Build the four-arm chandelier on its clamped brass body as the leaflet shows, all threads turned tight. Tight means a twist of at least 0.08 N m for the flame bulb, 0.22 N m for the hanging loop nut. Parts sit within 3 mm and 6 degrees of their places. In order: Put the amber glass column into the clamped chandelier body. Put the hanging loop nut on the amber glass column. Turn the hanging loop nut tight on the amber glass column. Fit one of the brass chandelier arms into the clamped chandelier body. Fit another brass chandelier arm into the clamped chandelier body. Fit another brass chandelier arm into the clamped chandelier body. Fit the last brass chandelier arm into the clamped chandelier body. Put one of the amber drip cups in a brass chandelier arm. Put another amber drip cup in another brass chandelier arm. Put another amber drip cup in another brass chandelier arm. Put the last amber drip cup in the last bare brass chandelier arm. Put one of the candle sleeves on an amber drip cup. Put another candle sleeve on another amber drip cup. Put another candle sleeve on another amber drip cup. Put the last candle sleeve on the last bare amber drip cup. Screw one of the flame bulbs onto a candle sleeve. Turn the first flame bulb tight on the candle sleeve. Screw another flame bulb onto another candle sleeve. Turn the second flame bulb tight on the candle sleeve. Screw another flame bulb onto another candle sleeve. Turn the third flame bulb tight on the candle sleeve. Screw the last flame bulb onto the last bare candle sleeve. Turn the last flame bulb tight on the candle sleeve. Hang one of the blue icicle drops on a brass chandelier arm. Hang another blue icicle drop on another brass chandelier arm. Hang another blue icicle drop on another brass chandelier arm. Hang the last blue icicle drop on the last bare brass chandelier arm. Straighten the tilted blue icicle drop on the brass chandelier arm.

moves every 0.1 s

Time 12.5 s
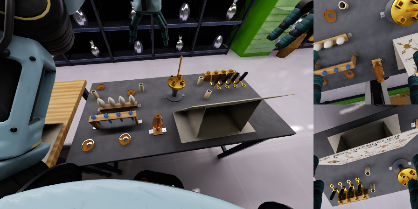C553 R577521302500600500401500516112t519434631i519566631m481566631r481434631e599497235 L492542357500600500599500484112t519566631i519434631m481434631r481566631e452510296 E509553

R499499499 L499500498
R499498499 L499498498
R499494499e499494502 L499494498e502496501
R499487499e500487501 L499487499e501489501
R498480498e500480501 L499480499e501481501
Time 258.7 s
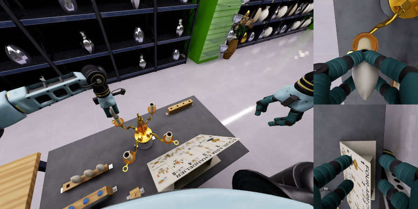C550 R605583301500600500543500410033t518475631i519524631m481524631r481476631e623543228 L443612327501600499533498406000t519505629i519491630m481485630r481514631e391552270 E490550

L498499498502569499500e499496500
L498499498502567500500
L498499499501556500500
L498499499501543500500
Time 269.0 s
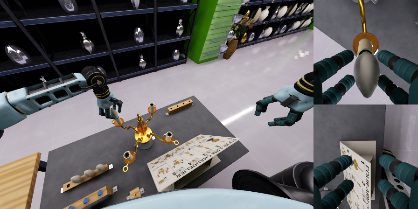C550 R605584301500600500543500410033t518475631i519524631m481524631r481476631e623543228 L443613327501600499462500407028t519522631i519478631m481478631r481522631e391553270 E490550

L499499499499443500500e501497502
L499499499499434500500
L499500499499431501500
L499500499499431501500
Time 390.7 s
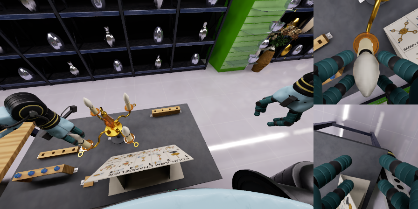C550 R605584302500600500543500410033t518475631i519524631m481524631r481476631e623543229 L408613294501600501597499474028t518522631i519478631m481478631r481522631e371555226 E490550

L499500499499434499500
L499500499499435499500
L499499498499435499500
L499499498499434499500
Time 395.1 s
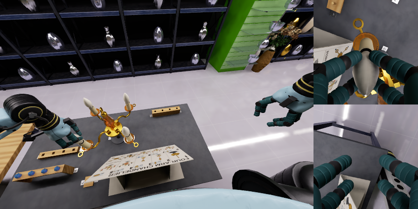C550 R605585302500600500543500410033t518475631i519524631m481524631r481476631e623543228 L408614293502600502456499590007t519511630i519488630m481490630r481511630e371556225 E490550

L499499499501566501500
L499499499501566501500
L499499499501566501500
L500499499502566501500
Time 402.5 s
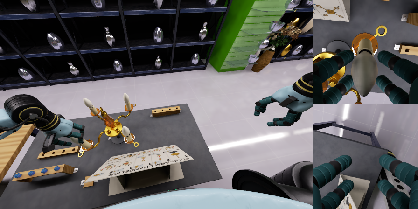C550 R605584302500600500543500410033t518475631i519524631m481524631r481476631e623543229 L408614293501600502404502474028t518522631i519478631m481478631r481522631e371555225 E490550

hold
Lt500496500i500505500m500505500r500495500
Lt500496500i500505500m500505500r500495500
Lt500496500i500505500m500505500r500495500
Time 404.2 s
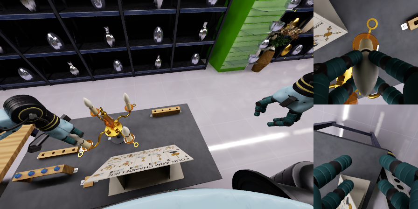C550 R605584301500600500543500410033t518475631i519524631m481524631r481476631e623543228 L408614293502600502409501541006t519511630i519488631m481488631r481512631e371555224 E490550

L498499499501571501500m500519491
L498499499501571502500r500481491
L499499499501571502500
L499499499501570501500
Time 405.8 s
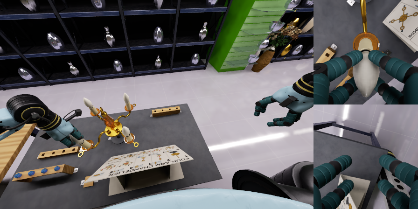C550 R605584302500600500543500410033t518475631i519524631m481524631r481476631e623543228 L408614293501600501570500428006t519511629i519489631m481489630r481512631e371556225 E490550

L500499498501561501500
L500500498500545501500
L500500498500526501500t498494497i501515493m501512494r501484492
L500499498500512500500t498495498i501513494m501510495r501485493
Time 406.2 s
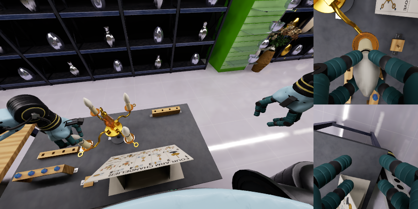C550 R605584302500600500543500410033t518475631i519524631m481524631r481476631e623543228 L409614293501600501525501403006t520510629i519489631m481490630r481512630e371556225 E490550

Li501515493m501512494r501484492
Lt499492497i500518492m500516492r500482492
Lt499491496i500519491m500517491r500481491
Lm500517492
L500499499500504500500
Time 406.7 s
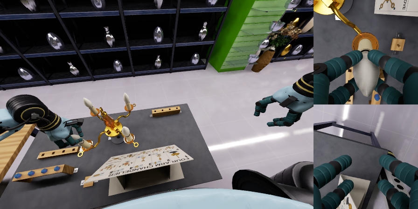C550 R605584302500600500543500410033t518475631i519524631m481524631r481476631e623543228 L409614293501600501524501403005t520510629i519488631m481491630r481511630e371556225 E490550

L500499499500509500500
L500499498500513500500
L500499498500514501500
L500499498500511501500
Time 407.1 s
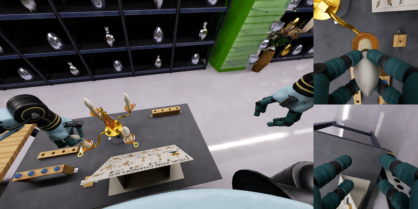C550 R605584301500600500543500410033t518475631i519524631m481524631r481476631e623543228 L409614293501600501510501401004t521508629i519488631m481493630r481511630e371556225 E490550

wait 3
Lt498494497i500519491m500513492
Lt498499499i500511495m500506496r500489495
Lt498509501i500497499m500492500r500503499
Lt498517502i500487500m500482501r500513500
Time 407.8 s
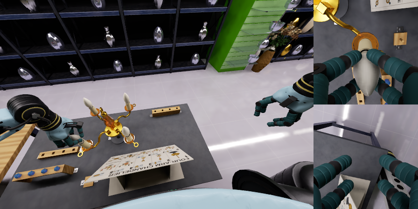C550 R605584301500600500543500410033t518475631i519524631m481524631r481476631e623543228 L409614293500600501507501400006t521509628i519487631m481492629r481512630e371556225 E490550

Lt498519503i500486501m500480502r500515501
Lt498516502i500486501m500481502r500514501
Lt499505501i500494501m500492501r500506501
Lt499500500i500499500m500498500
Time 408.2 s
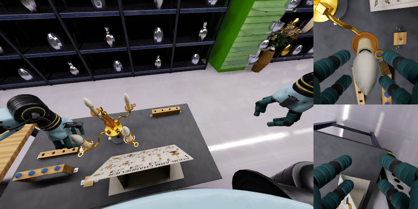C550 R605584302500600500543500410033t518475631i519524631m481524631r481476631e623543229 L409614293500600501506501400040t519529631i519473631m481473631r481527631e371556226 E490550

L499498499m500501500
L499488498t500498500r500499500
L499477498m500501500
L496466498500499500500
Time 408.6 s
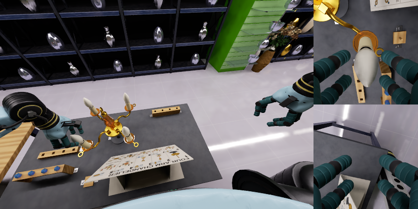C550 R605584302500600500543500410033t518475631i519524631m481524631r481476631e623543228 L408611293500600501506501400036t518526631i519474631m481473631r481526631e371555225 E490550

L489463497500497500500
L472472493500494500500
L456487487500491500500
L450510481499488500500
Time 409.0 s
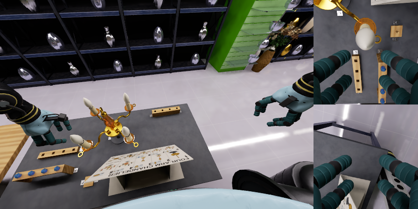C550 R605585302500600500543500410033t518475631i519524631m481524631r481476631e623543228 L400601291500600502513502401036t518526631i519474631m481474631r481526631e371552219 E490550

L453528476499486500500e503491464
L462542475499485500500e503494469
L469549476500485501500e504496475
L474553477500485501500
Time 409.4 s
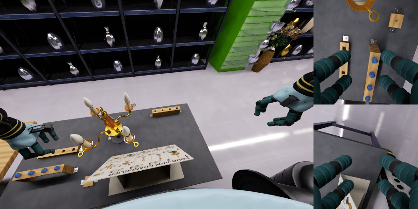C550 R605584302500600500543500410033t518475631i519524631m481524631r481476631e623543229 L385613283501600501530500405036t518526631i519474631m481474631r481526631e372549208 E490550

L477555478500486501500
L478555479500487500500
L479553481500489500500
L482545484500492500500
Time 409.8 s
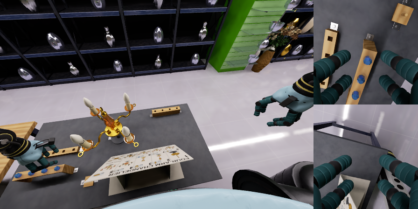C550 R605584302500600500543500410033t518475631i519524631m481524631r481476631e623543229 L377633276501600500545500411036t518526631i519474631m481474631r481526631e373548206 E490550

L486533489500495501500
L493519493500497501500
hold
hold
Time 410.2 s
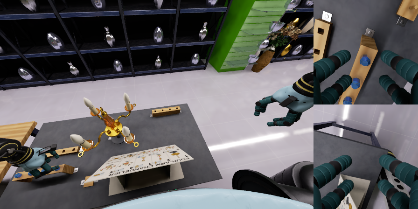C550 R605584302500600500543500410033t518475631i519524631m481524631r481476631e623543229 L373642273500600500550500413036t518526631i519474631m481474631r481526631e373549207 E490550

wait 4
L500500500
hold
hold
L500499500
hold
hold
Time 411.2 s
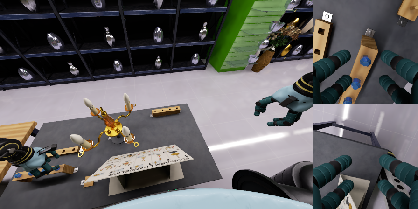C550 R605584302500600500543500410033t518475631i519524631m481524631r481476631e623543229 L373642274500600500550500413036t519526631i519474631m481474631r481526631e373549207 E490550

hold
L500511499t500498499i500503499m500503499r500497499
L500523498t500493498i500510498m500509498r500490498
L499532498t500498499i500503499m500503499r500497499
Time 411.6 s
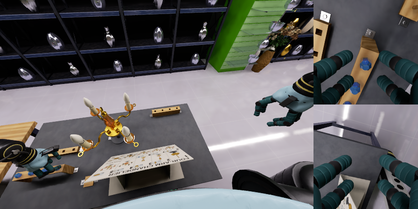C550 R605584302500600500543500410033t518475631i519524631m481524631r481476631e623543229 L373647274500600500550500413027t518522630i519479630m481478630r481521630e372550209 E490550

L500533499t500494499i500509498m500509498r500491498
L500527499t500499500i500502500m500502500r500498500
L500519499t500495499i500508498m500508498r500492498
L500510499t500503502i500495502m500496502r500505502
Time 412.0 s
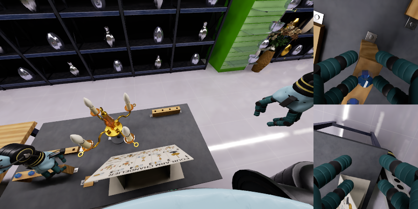C550 R605584302500600500543500410033t518475631i519524631m481524631r481476631e623543229 L373657273500600499550499413018t518518630i519484629m481483629r481517629e372554213 E490550

L501504499m500495502
Lt500504501i500494502m500494502r500507502
L500500499m500497501r500503501
Lr500501500
Lt500495500i500505500m500505500r500494500
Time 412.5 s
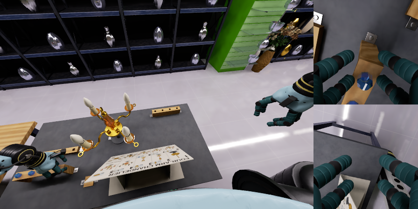C550 R605584302500600500543500410033t518475631i519524631m481524631r481476631e623543229 L373657273500600500550500413028t518523631i519478631m481477631r481523632e372554214 E490550

hold
Lt500495500i500505500m500505500r500494500
Lt500495500i500505500m500501500r500499500
Lt500498499i500504498m500506498r500494497
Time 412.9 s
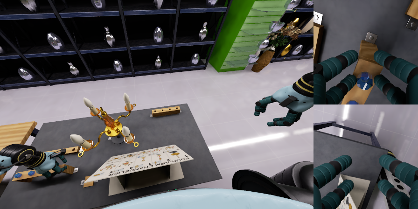C550 R605584302500600500543500410033t518475631i519524631m481524631r481476631e623543229 L373657273500600500550500413018t518517631i519483631m481480632r481519632e372554214 E490550

Lt500496498i500508497m500511496r500489496
Lt500497498i500507497r500488496
hold
hold
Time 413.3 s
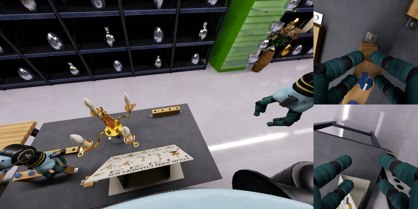C550 R605584302500600500543500410033t518475631i519524631m481524631r481476631e623543229 L373657273500600500550500413005t518513629i519491628m481480631r481519632e372554214 E490550

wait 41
L500497499
L500487499
L500475499
L501465499t500498500i500502500m500510497r500490497
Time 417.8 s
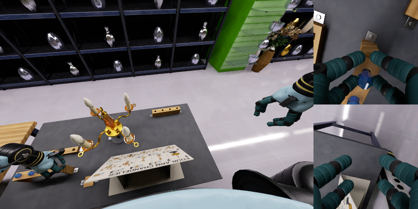C550 R605584302500600500543500410033t518475631i519524631m481524631r481476631e623543229 L373653273500600500550500413005t518513629i519492628m481483630r481516631e372553212 E490550

L501461499
L500459499
L501458500
L505453502e504493483
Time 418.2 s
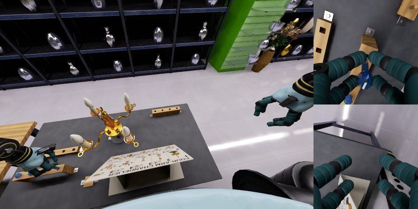C550 R605584302500600500543500410033t518475631i519524631m481524631r481476631e623543229 L373639273500600500550500413001t518511629i519493628m481483631r481515631e373548206 E490550

L512448504
L522444506500501500500
L530444507500503500500
L538446509500505500500
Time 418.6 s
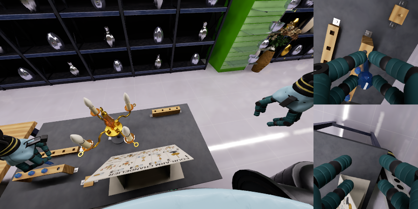C550 R605584302500600500543500410033t518475631i519524631m481524631r481476631e623543229 L380620276499600501549501413001t518511629i519493628m481483631r481515631e374546201 E490550

L543449509499507499500
L548454509499509499500
L552458508499510500500
L556463508499511500500
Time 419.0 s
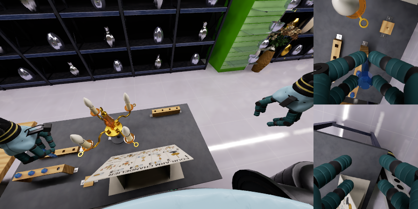C550 R605584302500600500543500410033t518475631i519524631m481524631r481476631e623543229 L396602279499600501540501408001t518511629i519493628m481483631r481515631e373547206 E490550

L559467508500511500500
L562473507500512500500
L564478506500512499500
L566484505499512499500
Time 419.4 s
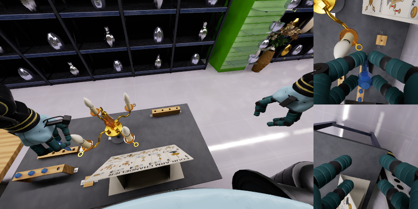C550 R605584302500600500543500410033t518475631i519524631m481524631r481476631e623543229 L418592282498600501526501404001t518511629i519493628m481483631r481515631e371551223 E490550

L567489505499512499500e511509573
L568495505500512500500e520506576
L569501505500512500500e529504576
L568507506500512499500e535499570
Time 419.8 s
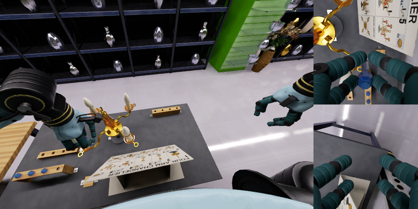C550 R605584302500600500543500410033t518475631i519524631m481524631r481476631e623543229 L441589284497600501512501401001t518511629i519493628m481483631r481515631e377554250 E490550

L567514506500512499500e541498564
L563521508500511499500
L559528511501510499500
L551536515501508499500
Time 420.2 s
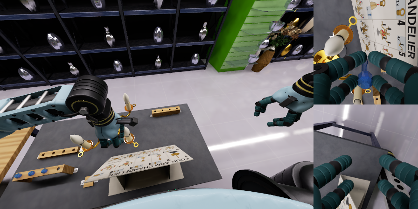C550 R605585302500600500543500410033t518475631i519524631m481524631r481476631e623543228 L464596287497600500498500400001t518511629i519493628m481484631r481515631e392555271 E490550

L542541519501507499500
L526539519501505499500
L513532517
L504520511
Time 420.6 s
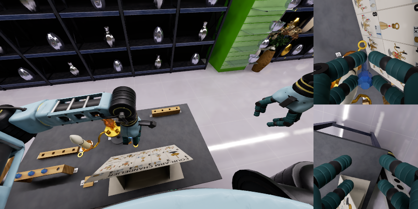C550 R604585301500600500543500410033t518475631i519524631m481524631r481476631e622543228 L475610294497600501492500400001t518511629i519493628m481484631r481515631e402561278 E490550

hold
hold
hold
hold
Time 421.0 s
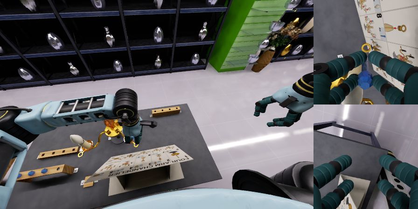C550 R605585301500600500543500410033t518475631i519524631m481524631r481476631e623543228 L476612296498600501492501400001t518511629i519493628m481484631r481515631e403562278 E490550

L500508498501501498500
L501516497
L501520497501500498500
L500519497
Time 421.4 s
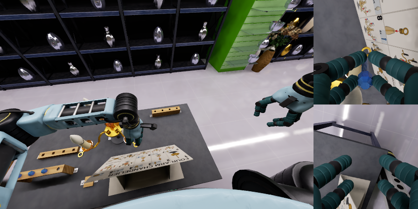C550 R605585301500600500543500410033t518475631i519524631m481524631r481476631e623543228 L476617295499600502491502400001t518511629i519493628m481484631r481515631e402565277 E490550

L499516498
L499515499
L499520499
L498526499
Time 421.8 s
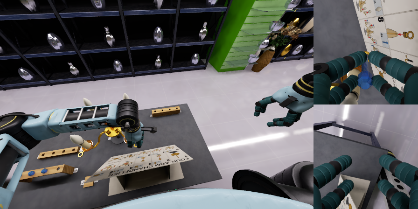C550 R605585301500600500543500410033t518475631i519524631m481524631r481476631e623543228 L476623295500600502491502400001t518511629i519493628m481484631r481515631e402567276 E490550

L498531499
L498532499
L499529500
L499524499
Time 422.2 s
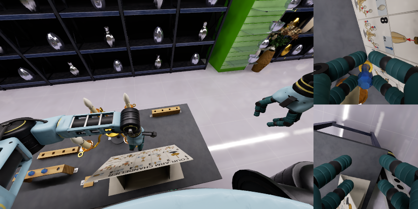C550 R605585301500600500543500410033t518475631i519524631m481524631r481476631e623543228 L476634295500600502492502400001t518511629i519493628m481484631r481515631e402572275 E490550

L499517499
L499511499
L499506499
hold
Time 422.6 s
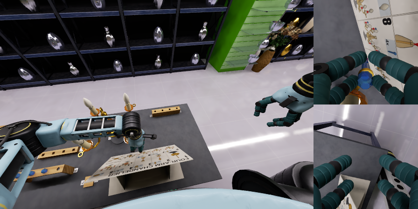C550 R605585301500600500543500410033t518475631i519524631m481524631r481476631e623543228 L476640295500600502491502400001t518511629i519493628m481484631r481515631e403574275 E490550

hold
hold
Lt500501500i500498500m500508497r500492497
Lt500507501i500492502m500501499r500499499
Lt500512502i500484503m500494500r500507500
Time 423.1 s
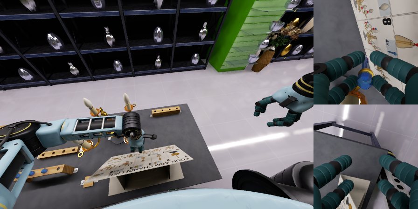C550 R605585302500600500543500410033t518475631i519524631m481524631r481476631e623543228 L476640295500600502491502400009t518514630i519490629m481482631r481516631e403574275 E490550

Lt500513502i500484503m500492501r500509501
Lm500492500r500510500
Lm500495500r500505500
Lt500501500i500497500m500498500
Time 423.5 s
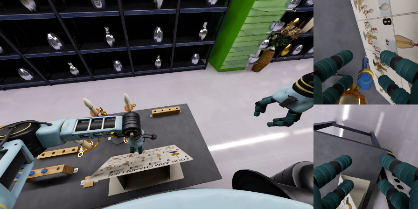C550 R605585301500600500543500410033t518475631i519524631m481524631r481476631e623543228 L476640295500600502491502400033t518525631i519476631m481475631r481525631e403574275 E490550

hold
L499493499
L500481499
L502468498
L506459497
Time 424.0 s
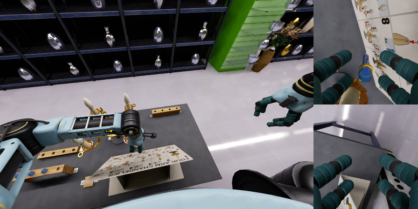C550 R605585301500600500543500410033t518475631i519524631m481524631r481476631e623543228 L476634295500600502491502400034t518525631i519475631m481475631r481525631e402572275 E490550

L510451496
L512444494
L507439492
L495438490
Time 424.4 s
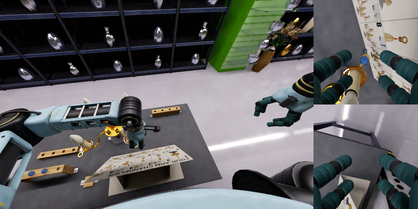C550 R605585301500600500543500410033t518475631i519524631m481524631r481476631e623543228 L480615294500600503491503400034t518525631i519475631m481475631r481525631e404564279 E490550

L480441488500499500500
L464448487500497500500
L452458486499493500500e461471472
L443468487499487500500e455474459
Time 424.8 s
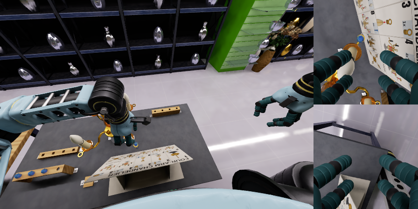C550 R604584301500600500543500410033t518475631i519524631m481524631r481476631e623543228 L469596290501600503495504400034t518525631i519475631m481475631r481525631e395555274 E490550

L439477487499482500500
L438484488499479501500
L439491489498477501500
L442496490498477501500
